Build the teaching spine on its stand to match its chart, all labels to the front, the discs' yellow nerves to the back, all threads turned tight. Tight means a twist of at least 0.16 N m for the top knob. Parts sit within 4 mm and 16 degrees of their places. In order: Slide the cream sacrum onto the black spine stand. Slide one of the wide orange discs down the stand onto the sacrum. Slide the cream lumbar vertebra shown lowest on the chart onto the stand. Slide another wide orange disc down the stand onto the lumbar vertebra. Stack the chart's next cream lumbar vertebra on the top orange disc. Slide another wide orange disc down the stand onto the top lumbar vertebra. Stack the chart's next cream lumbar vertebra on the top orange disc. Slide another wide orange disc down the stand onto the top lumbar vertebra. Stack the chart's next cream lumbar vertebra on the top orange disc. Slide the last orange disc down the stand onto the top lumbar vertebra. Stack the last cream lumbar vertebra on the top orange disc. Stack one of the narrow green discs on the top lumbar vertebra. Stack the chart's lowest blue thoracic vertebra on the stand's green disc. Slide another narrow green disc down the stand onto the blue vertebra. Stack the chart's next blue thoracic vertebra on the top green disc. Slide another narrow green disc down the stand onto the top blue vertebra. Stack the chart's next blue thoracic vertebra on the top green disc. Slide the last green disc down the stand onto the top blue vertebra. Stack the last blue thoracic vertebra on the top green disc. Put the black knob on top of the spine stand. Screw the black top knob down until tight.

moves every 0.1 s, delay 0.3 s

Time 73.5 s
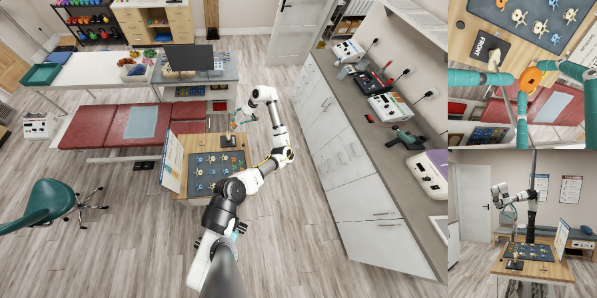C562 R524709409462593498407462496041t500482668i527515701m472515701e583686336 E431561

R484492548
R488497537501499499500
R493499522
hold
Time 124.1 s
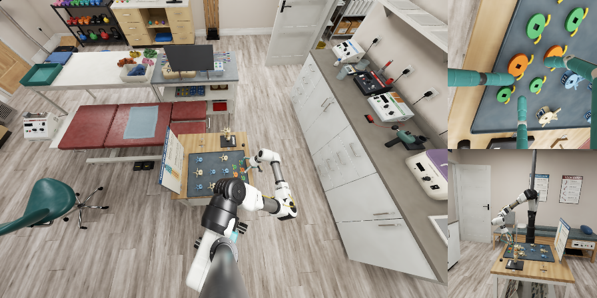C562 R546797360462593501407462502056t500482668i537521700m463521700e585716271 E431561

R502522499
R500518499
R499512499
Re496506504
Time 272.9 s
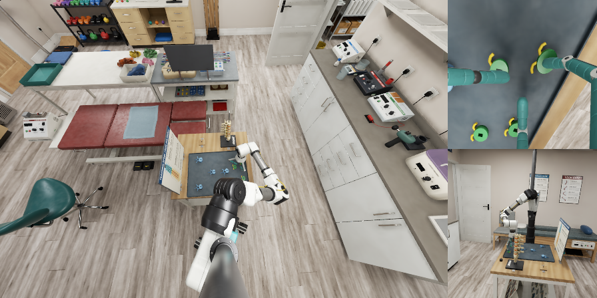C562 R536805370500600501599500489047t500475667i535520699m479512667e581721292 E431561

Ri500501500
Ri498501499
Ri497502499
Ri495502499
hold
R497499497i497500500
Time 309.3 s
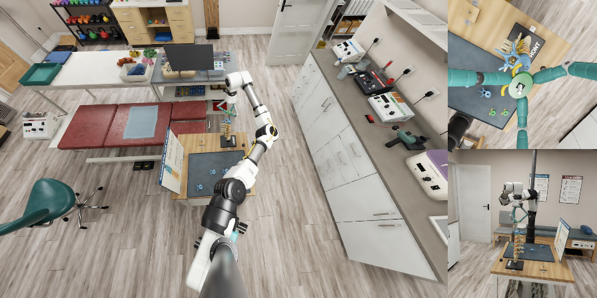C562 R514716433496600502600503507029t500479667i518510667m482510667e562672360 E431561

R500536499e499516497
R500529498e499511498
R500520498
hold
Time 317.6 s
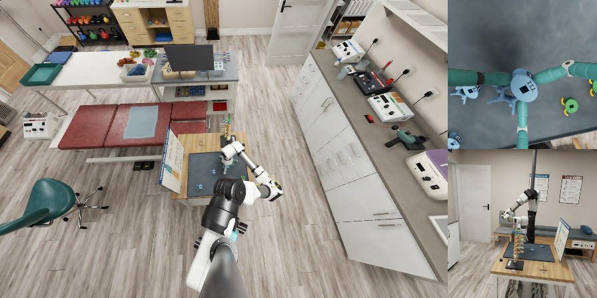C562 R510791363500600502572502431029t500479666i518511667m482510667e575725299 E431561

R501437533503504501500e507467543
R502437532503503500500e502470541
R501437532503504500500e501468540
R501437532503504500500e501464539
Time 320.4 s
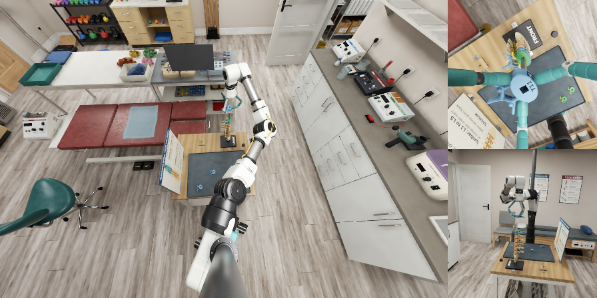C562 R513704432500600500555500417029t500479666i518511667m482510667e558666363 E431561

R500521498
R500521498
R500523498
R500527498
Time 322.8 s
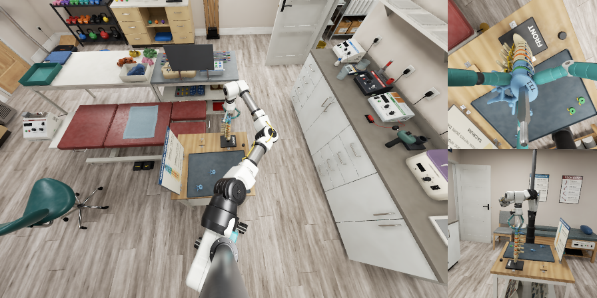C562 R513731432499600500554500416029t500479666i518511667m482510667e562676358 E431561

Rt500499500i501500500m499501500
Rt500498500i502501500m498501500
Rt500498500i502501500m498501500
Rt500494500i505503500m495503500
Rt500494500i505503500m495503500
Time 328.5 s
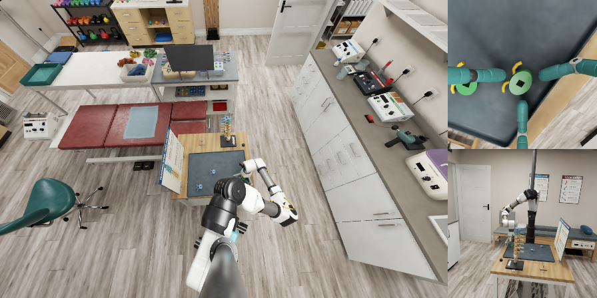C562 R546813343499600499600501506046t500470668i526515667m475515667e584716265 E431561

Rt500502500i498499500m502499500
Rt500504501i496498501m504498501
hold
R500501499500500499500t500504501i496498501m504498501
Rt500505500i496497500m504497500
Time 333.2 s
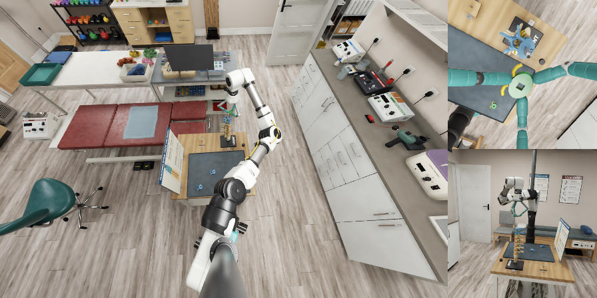C562 R515705427499600503600501506029t500479667i518510667m482510667e564670359 E431561

R500498499
hold
R500499499
R500502498
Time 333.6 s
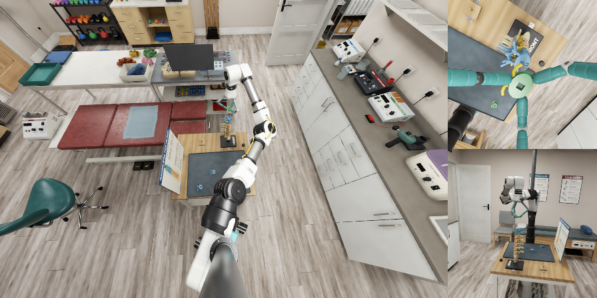C562 R514705432499600500600501506029t500479667i518510667m482510667e558668362 E431561

R500507499500499502500
R500513499
R500516499500499502500
R500518499
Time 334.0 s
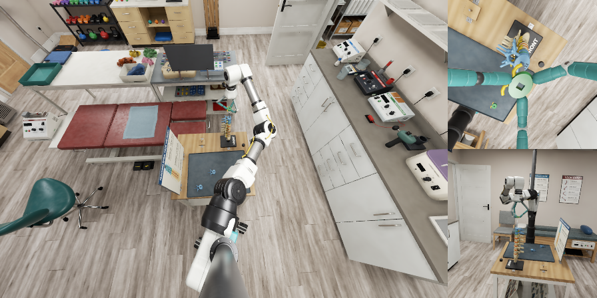C562 R514705433499600500600501506029t500479667i518510667m482510667e558668362 E431561

R500518498
R500519498
R500519498
R500522498
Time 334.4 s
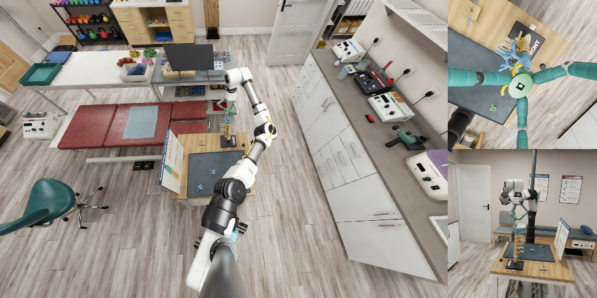C562 R514711433498600500600502507029t500479667i518510667m482510667e560670361 E431561

R500526498e500511498
R500527499e499513498
R500525499
R499518499
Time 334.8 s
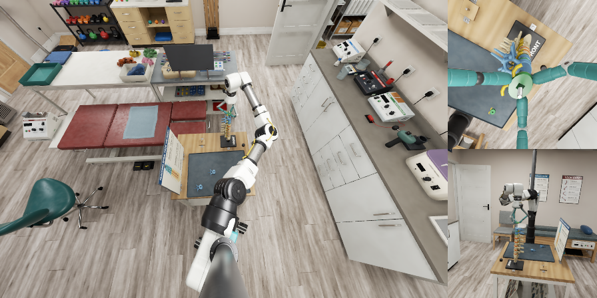C562 R514718433498600500600502507029t500479667i518510667m482510667e561672360 E431561

hold
hold
hold
hold
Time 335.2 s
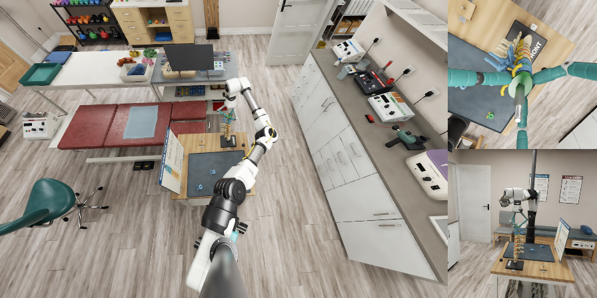C562 R514726433498600500600502508029t500479667i518510667m482510667e562676359 E431561

Ri499499499m502498499
Rt500501500i500499500m501499500
Rt500499500i501500500m499500500
Rt500498500i501501500m499501500
Rt500498500i502501500m498501500
Rt500497500i502502500m498501500
Rt500494500i506503500m495503500
Ri506503500m495503500
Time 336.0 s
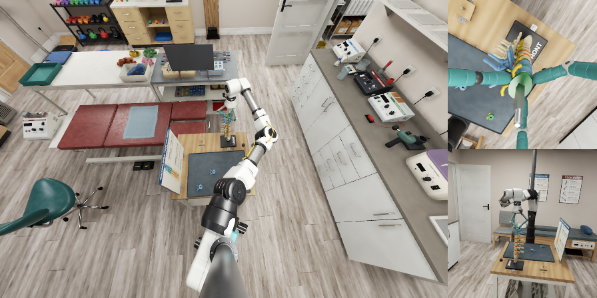C562 R514726433497600500600503507032t500477667i519511667m480511667e562676359 E431561

Rt500496500
hold
R500497498t500499501
R501491497i500501500
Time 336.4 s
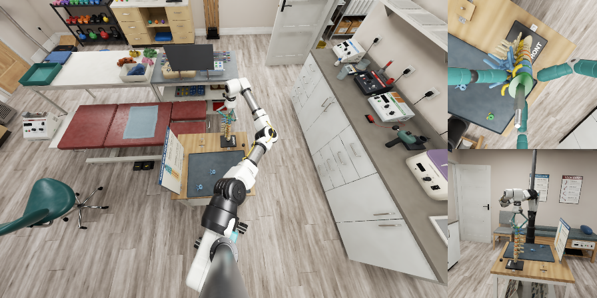C562 R513726433497600500600503507045t500471667i525514667m475514668e562676359 E431561

R503484494
R509482485
R516485473501500500500
R525493459504500500500
R530500448507500500500
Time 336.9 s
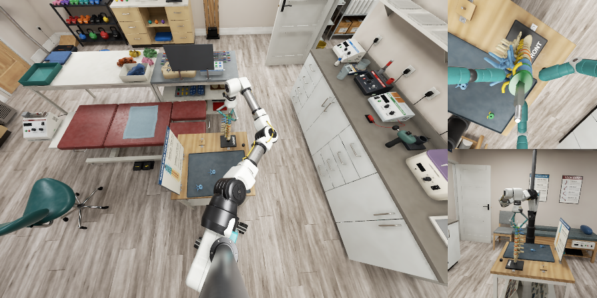C562 R514725433497600500600503507047t500470668i526515667m474515668e562676359 E431561

R530509440511501501500
R523517436512503501500
R505526438509507501500
R487533442505509500500
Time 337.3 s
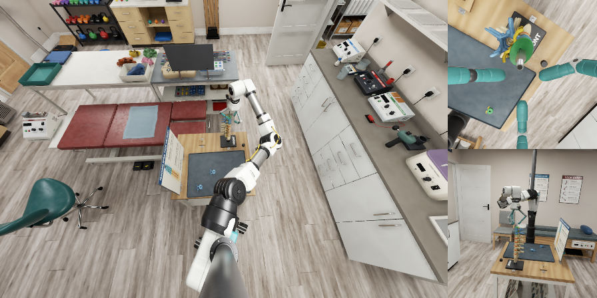C562 R520722423497600504600503508047t500470668i526515667m474515668e570682350 E431561

R471538448500511500500
R463540452498512501500e495527484
R460540454497513501500
R460540454497514501500
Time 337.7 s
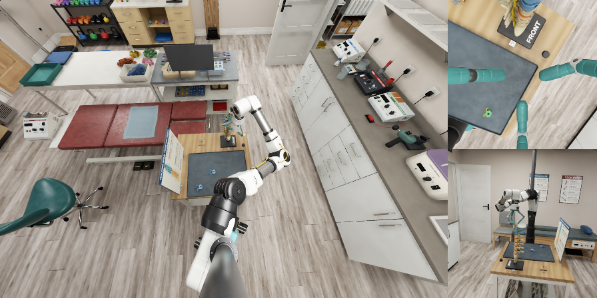C562 R524729405497599516600503502047t500470668i526515667m474515668e581694333 E431561

R459540454496513501500e497509497
R459540454496513501500e496507500
R460540454496513501500e493509501
R460540454497513502500
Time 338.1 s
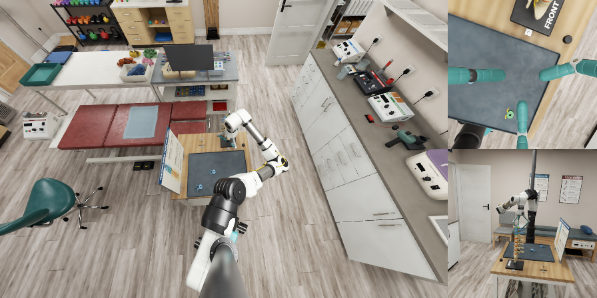C562 R513742389499599515599503488047t500470668i526515667m474515668e580703328 E431561

R460539453497513502500e488513503
R459539453497513502500e487509509
R460539454497513501500e484511511
R459540454497514501500e481511513
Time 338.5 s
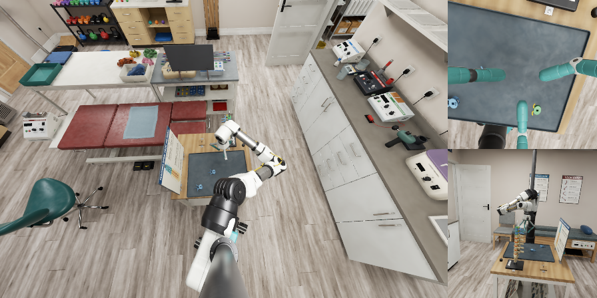C562 R501756375500599511596503473047t500470668i526515667m474515668e578706328 E431561

R460540454497514501500e478512514
R460540454497513501500
R461540454497513501500
R460540454497513502500e469529500
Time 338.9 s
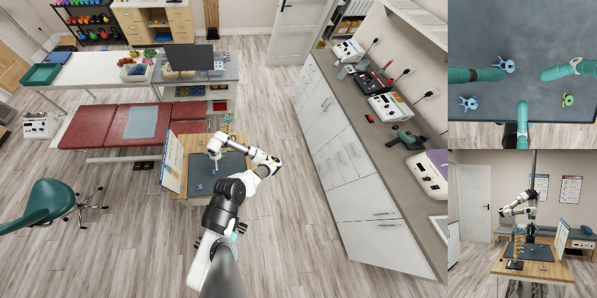C562 R488769360501600508591503459047t500470668i526515667m474515668e573710331 E431561

R460540453497513502500e468528499
R461540454497513502500
R462538455497513501500e467529492
R464536457497512501500e468526492
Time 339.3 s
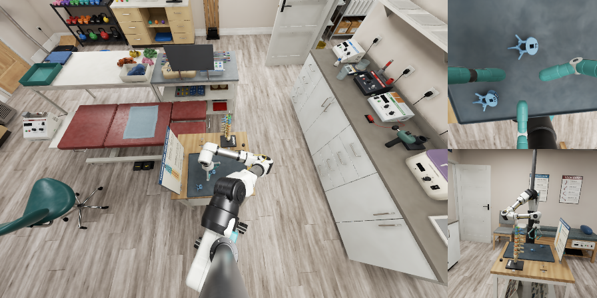C562 R475782345501600505584502446047t500470668i526515667m474515668e563717334 E431561

R469530464497510501500
R476524472498508501500
R486515482
hold
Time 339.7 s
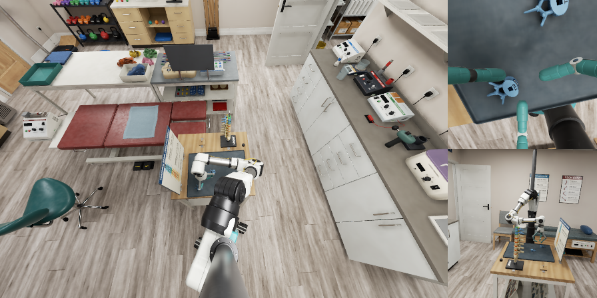C562 R463795330501600502575501434047t500470668i526515667m474515668e551727332 E431561

R498501496
hold
hold
hold
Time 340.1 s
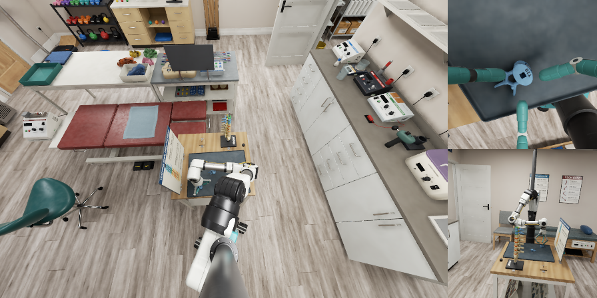C562 R457802323501600500570500429047t500470668i526515667m474515668e546732329 E431561

hold
R502499499
hold
R502499498
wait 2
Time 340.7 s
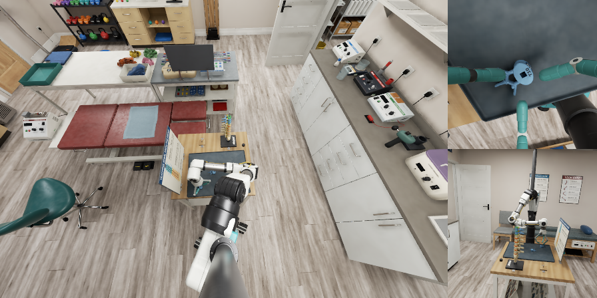C562 R457802323500600500570500429047t500470668i526515667m474515668e546732329 E431561

hold
R500507499500501500500
R499515499500502500500
R499522499
R499524499
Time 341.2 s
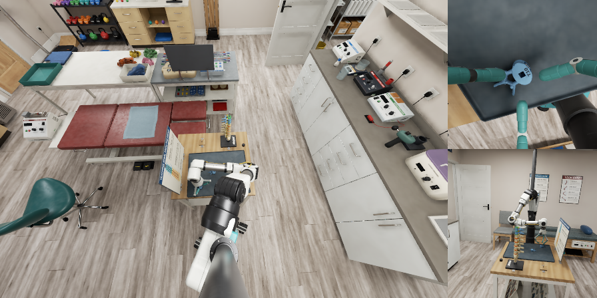C562 R458802323500600500570500429047t500470668i526515667m474515668e547732329 E431561

R500522499
R500518498
R500511498
hold
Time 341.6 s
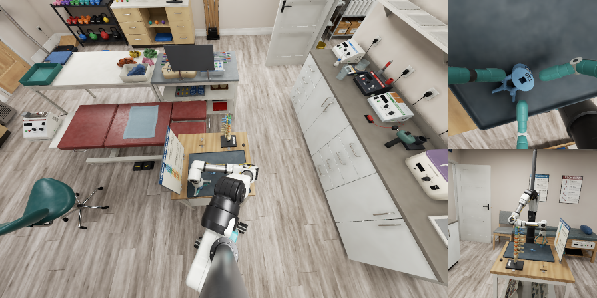C562 R457808323501600500569500428047t500470668i526515667m474515668e546733328 E431561

hold
hold
hold
Rt500505500i496497500m505498500
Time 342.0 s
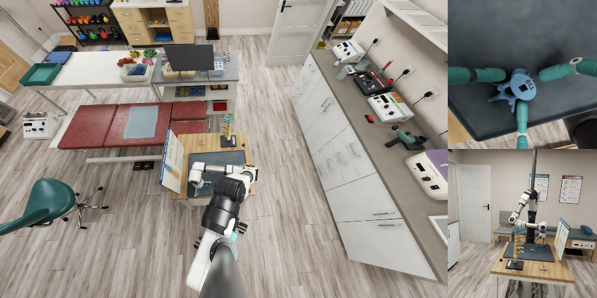C562 R457813323500600500569500428047t500470668i526515667m474515668e546734326 E431561

hold
Rt500505500i496497500m504497500
Rt500505500i496498500m504497500
Rt500505500i496498500m504497500
Rt500505500i496498500m505498500
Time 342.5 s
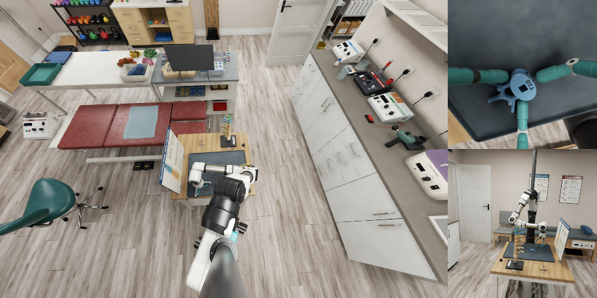C562 R457813323500600500569500428038t500474668i522513667m478513668e546734326 E431561

Rt500500499i500500501m501500500
Rt500503498i497498498m504498498
Rt500506496i493496496m507495496
Rt500509495i490494494m510494494
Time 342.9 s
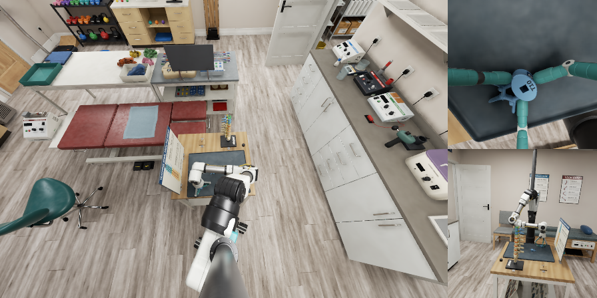C562 R457813323500600500569500428030t500479668i519511668m482511668e546734326 E431561

R500494499t500508496
R500484499i491495496
R502470502
R504455506
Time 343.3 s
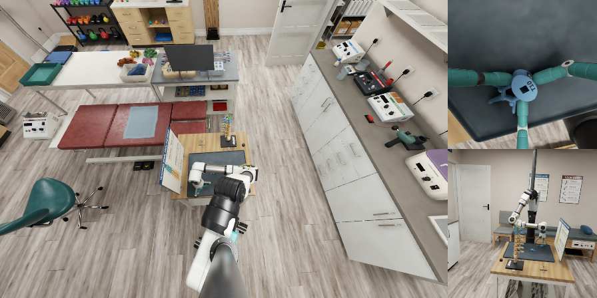C562 R457813323500600500569500428028t500480666i518510666m483510667e546734326 E431561

R509446515501501500500e509474532
R515443525e514465538
R521444535502502500500
R524446540502502500500
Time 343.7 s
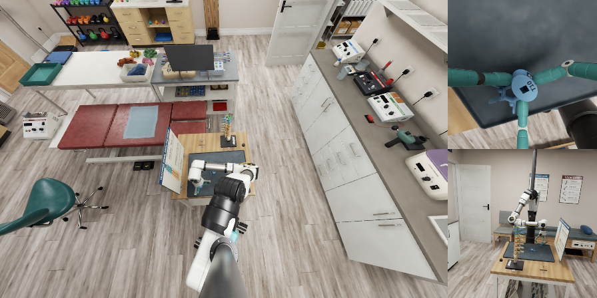C562 R458803324500600500569500428028t500480666i518510666m483510667e547732329 E431561

R525446542502502500500
R525447543503502500500
R525447544503502500500
R526448545503502500500e526457515
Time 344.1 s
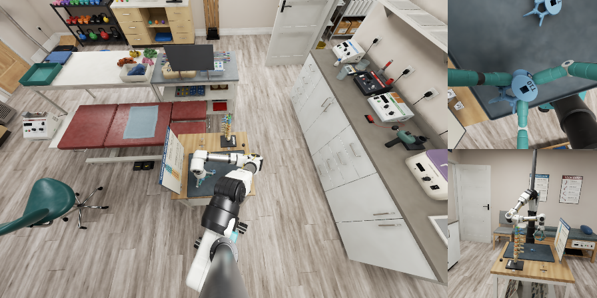C562 R464785336499600502567502426028t500480666i518510666m483510667e552721340 E431561

R526448544503502500500e524460511
R525447544503502500500
R525447544503503500500e520470503
R525447544503503500500e519471502
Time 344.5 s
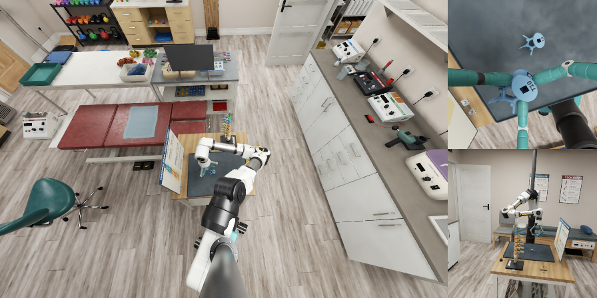C562 R472769350499600505566505425028t500480666i518510666m483510667e560708345 E431561

R526448544503503499500e515475502
R525448544503502499500
R526448545503502499500t500506498m509493495
R525448545503502500500
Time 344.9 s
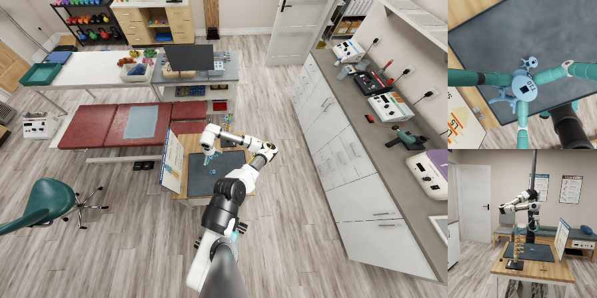C562 R480752365498600508563507423028t500480666i518510666m483510667e567697347 E431561

R526448544503502500500
R526448544504502500500
R526447544504503499500
R525447544e498480512
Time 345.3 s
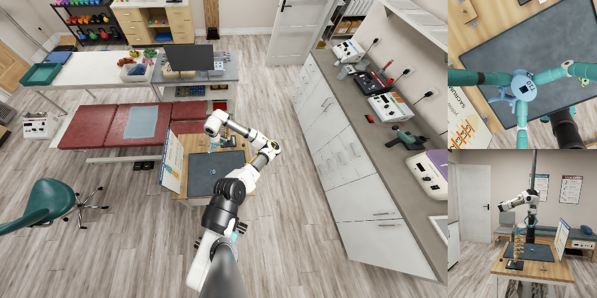C562 R488736380498599511562509422028t500480667i518510666m482510667e570693347 E431561

R525449545503503499500e499472513
R526452547e500467513
R527457551500502500500e498465514
R527465557497502500500e492465517
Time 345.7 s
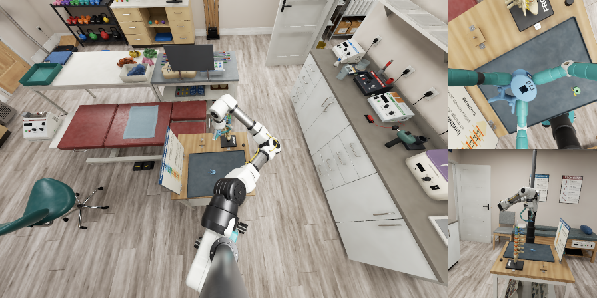C562 R496719396498599514559512420028t500480667i518510666m482510667e569688350 E431561

R526476561494503499500e485467520
R525486562491503499500e478468523
R522494556491502499500e474474523
R518498545492502499500e475478520
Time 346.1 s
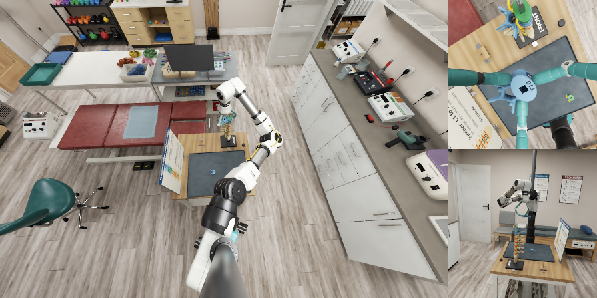C562 R505706413499599512557511419028t500480667i518510666m482510667e568678354 E431561

R513499531495501499500
hold
R503499505
hold
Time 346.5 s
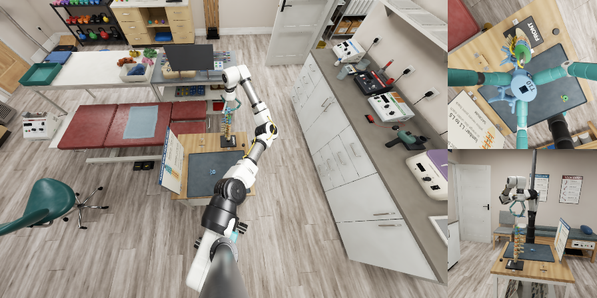C562 R512704430499600501555501417028t500480667i518510666m482510667e561668361 E431561

hold
hold
hold
hold
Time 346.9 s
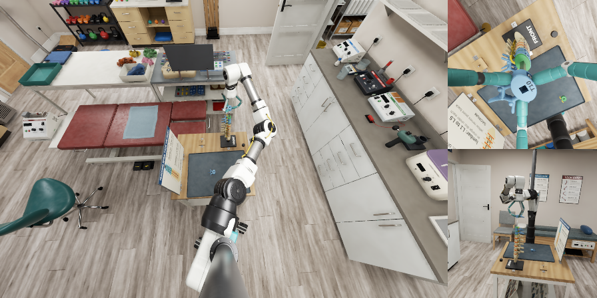C562 R513704432500600500555500417028t500480667i518510666m482510667e558666363 E431561

hold
R499498498
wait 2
R500505498500500501500
R500512498e498510500
R501518498499501502500e499512499
R500520498e501509498
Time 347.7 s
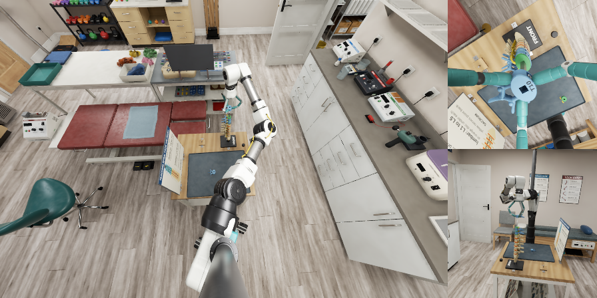C562 R513704432500600500555500417028t500480667i518510666m482510667e558666362 E431561

R500521498e502506498
R500522498500500500500
R500524498
R500526498
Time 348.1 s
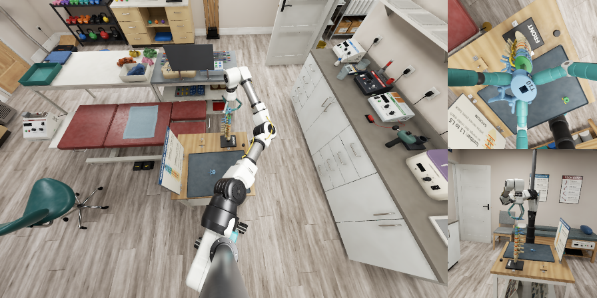C562 R513710432499600499555500416028t500480667i518510666m482509667e559670362 E431561

R500526498
R500523498
R500515498
hold
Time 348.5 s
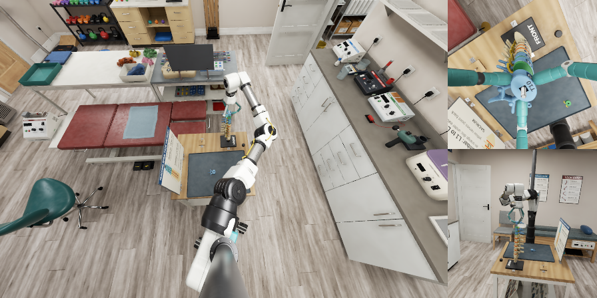C562 R513718432499600499555500416028t500480667i518510666m482509667e560672360 E431561

hold
hold
hold
Rt500504499i496497498m505497498
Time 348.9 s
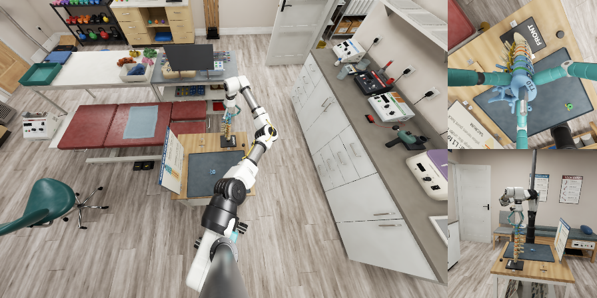C562 R513723432499600499555500416028t500480667i518510666m482509667e561674359 E431561

Rt500500501i499500500m501500500
Rt500499500i501500500m499500500
Rt500499499i501501500m499501500
Rt500498499i502501500m498501500
Rt500497500i502501500m498501500
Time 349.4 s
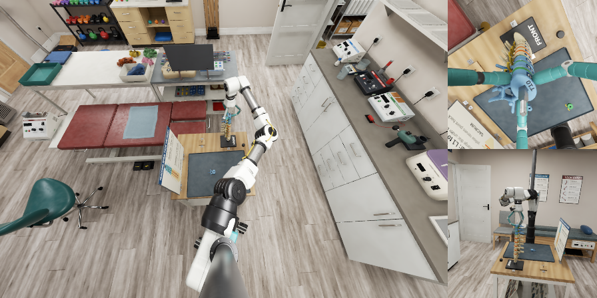C562 R513723432499600499555500416030t500479668i518510667m482510667e561674359 E431561

Rt500492500i506504500m493504500
Rt500494500m494504500
Rm496503500
hold
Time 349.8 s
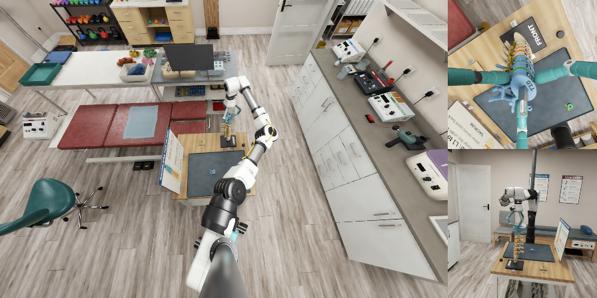C562 R513723432499600499555500416035t500475667i521512667m479511668e561674359 E431561

R500495498
R499487496i501500501
R498482489
R495483476
R492489461502500500500
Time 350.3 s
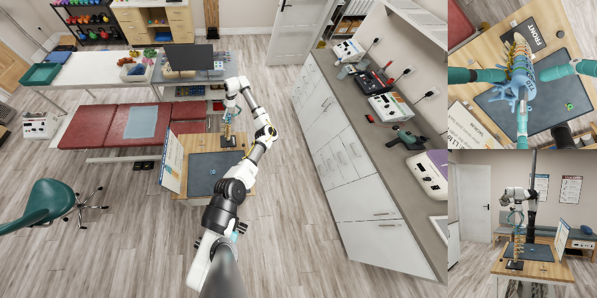C562 R513723432499600499555500416047t500470667i525515667m474515668e561674359 E431561

R490496447506500500500
R489505438509499501500
R490513431512497501500
R494523432511494501500
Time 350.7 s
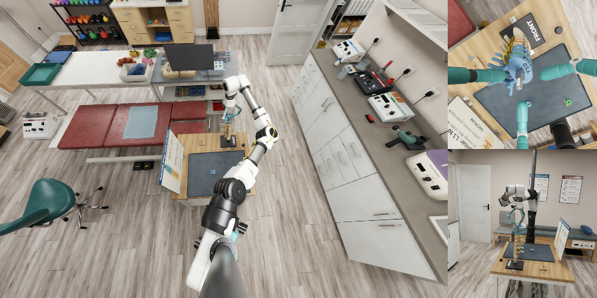C562 R512719427499600500555501416047t500470667i526515668m474515668e563675358 E431561

R501533436507489500500
R507542442503485499500
R511548447499482499500
R514551450497481499500
